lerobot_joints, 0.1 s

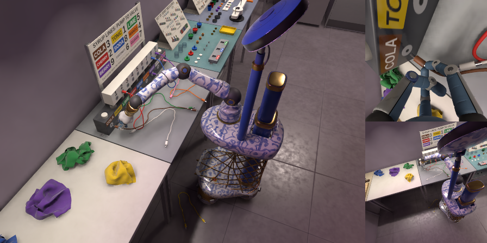R joints -8 58 51 71 -70 48 -104, 655 369 913, 48 18 -86, -88 10 -47, 13, tips 0 28 101, 8 1 144, -7 1 144. Torso joints 497. Base. Camera -143 1226 2169, 27 -62 -74, -92 -39 -1
{"j1.pos": -7.8, "j2.pos": 58.3, "j3.pos": 50.9, "j4.pos": 71.3, "j5.pos": -70.2, "j6.pos": 48.3, "j7.pos": -104.0, "grip.pos": 9, "thumb_x.pos": 0.0, "thumb_y.pos": 28.3, "thumb_z.pos": 100.6, "index_x.pos": 8.5, "index_y.pos": 1.2, "index_z.pos": 144.4, "middle_x.pos": -7.1, "middle_y.pos": 0.7, "middle_z.pos": 144.1, "t1.pos": 497.3, "forward.pos": 0.0, "left.pos": 0.0, "turn_left.pos": 0.0}

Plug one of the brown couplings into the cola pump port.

{"j1.pos": -8.9, "j2.pos": 59.5, "j3.pos": 51.1, "j4.pos": 67.6, "j5.pos": -68.5, "j6.pos": 50.9, "j7.pos": -104.6, "grip.pos": 8, "thumb_x.pos": 0.0, "thumb_y.pos": 28.2, "thumb_z.pos": 100.6, "index_x.pos": -5.4, "index_y.pos": -0.6, "index_z.pos": 137.4, "middle_x.pos": 7.2, "middle_y.pos": -1.5, "middle_z.pos": 135.8, "t1.pos": 497.3, "forward.pos": -0.1, "left.pos": 0.0, "turn_left.pos": 0.0}
